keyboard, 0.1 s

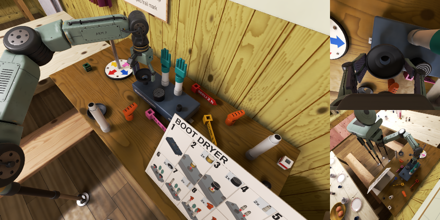R -93 528 571, 0 100 1, 84 1 -54, 90. Base. Camera 647, 1 82 57, 100 -2 0

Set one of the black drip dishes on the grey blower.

> f5 x4
